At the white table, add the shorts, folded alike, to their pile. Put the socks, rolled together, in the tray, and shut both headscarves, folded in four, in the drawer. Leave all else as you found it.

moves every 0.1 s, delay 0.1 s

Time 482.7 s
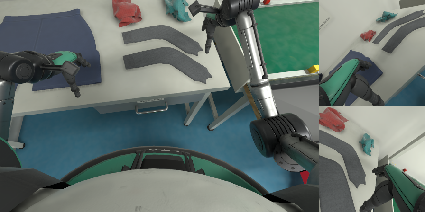C567 R548604367500600500506500600096t515488623i521606624m504606625r487607622l472604602e573588269 L436602320500600500494500400096t515512623i521394624m504394625r487393622l472396602e409589224 E503561

hold
E503490
E509466
E517438
E521420
E520423
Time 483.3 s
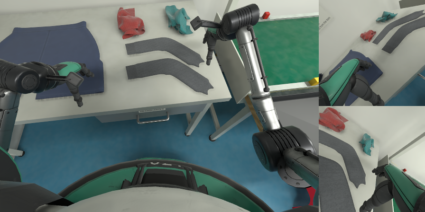C561 R551605364500600500509500600096t515488623i521606624m504606625r487607622l472604602e574590265 L438603320499600500491499400096t515512623i521394624m504394625r487393622l472396602e409591224 E504556

E514447
hold
hold
hold
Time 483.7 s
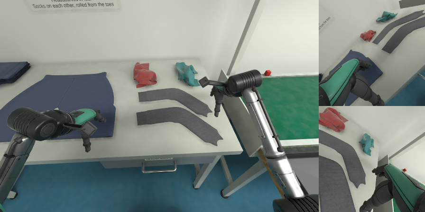C546 R560609356500600500515500599096t515488623i521606624m504606625r487607622l472604602e576594257 L444608320499600500484500401096t515512623i521394624m504394625r487393622l472396602e409595227 E508541

hold
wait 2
E503497
E521482
E549457
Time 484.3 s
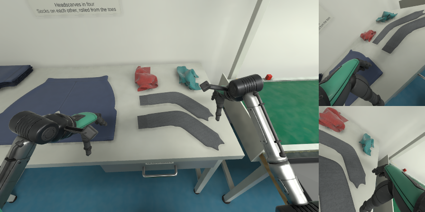C545 R561610356500600500516500599096t515488623i521606624m504606625r487607622l472604602e576595256 L445608320499600500484500401096t515512623i521394624m504394625r487393622l472396602e408595227 E509540

E576434
E587424
E574436
hold
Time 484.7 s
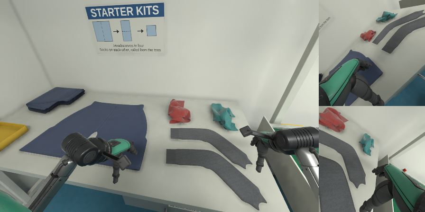C531 R593615332500600500542500591096t515488623i521606624m504606625r487607622l472604602e580600232 L472613330499600500457500410096t515512623i521394624m504394625r487393622l472396602e411601251 E525526

hold
hold
hold
hold
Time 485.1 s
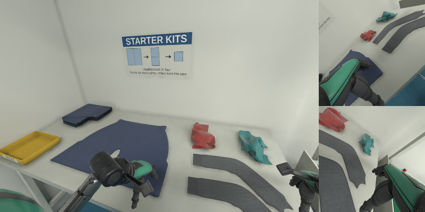C525 R604617321500600500553500585096t515488623i521606624m504606625r487607622l472604602e580602222 L483615332499600500447500415096t515512623i521394624m504394625r487393622l472396602e414603260 E532520

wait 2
E503507
E514528
E529558
E541581
E543585
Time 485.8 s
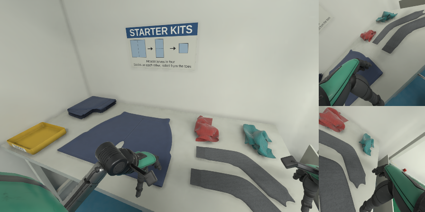C529 R608615317500600500556500583096t515488623i521606624m504606625r487607622l472604602e580600220 L488614333499600500444500417096t515512623i521394624m504394625r487393622l472396602e416601264 E534525

E533566
hold
hold
hold
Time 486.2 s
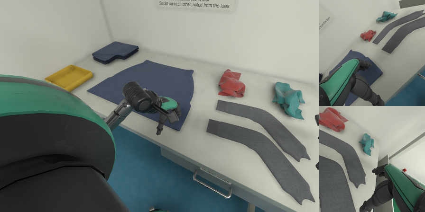C546 R621610302500600500568500573096t515488623i521606624m504606625r487607622l472604602e578594211 L504608337499600500432500427096t515512623i521394624m504394625r487393622l472396602e423595279 E542542

hold
hold
hold
R498499498500496500500t500501500i500499500m500499500r500499500l500499500 L504499502500501500500t500499500i500501500m500501500r500501500l500501500
R495499496500492500500t500506501i500494501m500493500r500493500l500495503 L510499505500503500500t500494501i500506501m500507500r500507500l500505503
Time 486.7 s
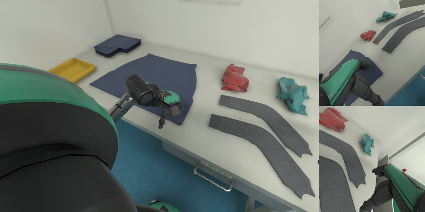C547 R621609302500600500568500573096t515488623i521606624m504606625r487607622l472604602e578594210 L505608337499600500431500427096t515512623i521394624m504394625r487393622l472396602e423595281 E543543

R493498494500487500500t500511501i500489501m500488500r500488500l500492504 L517499509500505500500t500489501i500511501m500512500r500512500l500508504
R491498493500484500500t500515501i500486501m500488500r500488500 L521499511500507500500t500485501i500514501m500512500r500512500
R490498492500482500500t500513500i500488500m500488500r500488500l501493503 L524498512500508500500t500487500i500512500m500512500r500512500l500507503
R489498492500481500500t500512500i500489500m500488500r500488500l501494503 L524498513500508500500t500488500i500511500m500512500r500512500l500506503
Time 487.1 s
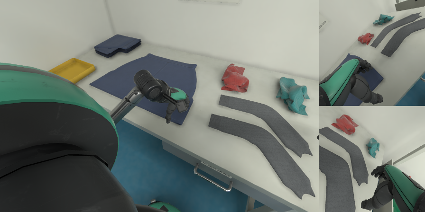C547 R618609299501600500554500584076t515501624i521592626m504594625r488594622l472596606e579594207 L512607341499600500426499433076t515499624i521408626m504406625r488406622l472404606e427595287 E543543

R489498492500481501500t500503500i500499500m500499500r500494500l500492503 L524498513500507499500t500496500i500501500m500501500r500507500l501508503
R489498492500482501500t500515500i500493500m500496500r500494500l500491502 L523498513500507499500t500485500i500507500m500504500r500506500l501509502
R490498492500482500500t500503500i500496500m500496500r500497500l500499500 L524498512500507499500t500497500i500504500m500504500
R489498492500481500500t500508500m500496500l500499499 L524498512501507500500t500492500m500504500
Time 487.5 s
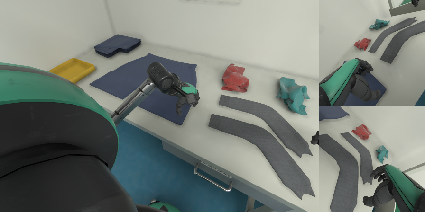C547 R614608296500600500530500595056t515514625i521584626m504587625r488584622l473584611e581594202 L522607346499600499419499441056t515486625i521416626m504413625r488416622l473414610e434595297 E543543

R489498492500481501500t501519497i500489499m500492499l499501498 L524498512501507500500t501482497i500510499m500508499
R489498492500482501500t500497500i500500499m500498500l499500499 L524498513500508499500t500503500i500500499m500502500
R490498492500482500500i500502500 L524498513500508499500i500498500
R490498492500481500500 L523498513500507499500
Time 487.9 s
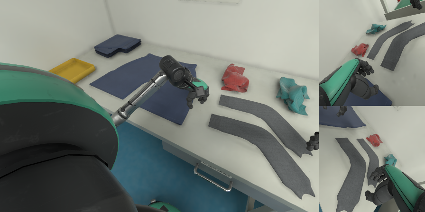C547 R609607293500600500505500600043t515521624i521578625m504580625r488583622l473584610e583593198 L531606351499600500414499449043t516479624i521422625m504420625r488417622l473416610e442594304 E543543

R490498492500481501500 L523498512500507500500m500499500
R490497492500482501500 L524498512500507500500
R489498492500482500500 L524498512501507500500
R489498492500482500500 L524498512501507499500
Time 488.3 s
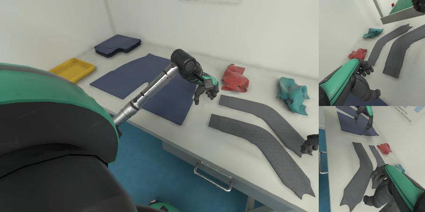C547 R605606290500600500479500598054t515512625i521581625m504581625r488583622l472584610e585592196 L541606356499600500409499458054t515488624i521418625m504418625r488418622l473416610e451592311 E543543

R489498491500481500500 L523498512500508499500
R489498492500481501500 L523497513500508499500
R489498492500481501500 L524498512500507500500
R490498492500482500500 L524498513500507500500
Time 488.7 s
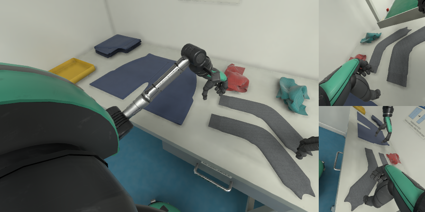C547 R601606287500600500454500589054t515512625i521581625m504581625r488583622l472584610e587590195 L550605361500600500405500468054t515488624i521418625m504418625r488418622l473416610e460589315 E543543

R490498492500482500500 L524498512500507499500
R490498492499482500500 L523498512501507499500
R489498492499481501500 L523498512501507499500
R489497492500482501500 L523498512500507500500
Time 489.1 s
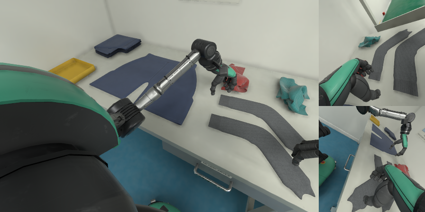C547 R597605283500600500433500574054t515512625i521581625m504581625r488583622l472584610e589589196 L560605366500600500403500477054t515488624i521418625m504418625r488418622l473415610e470584319 E543543

R491498494500485500500 L519498510500506500500
R494499495500489500500 L514498507501505500500
R497499497 L507499504
hold
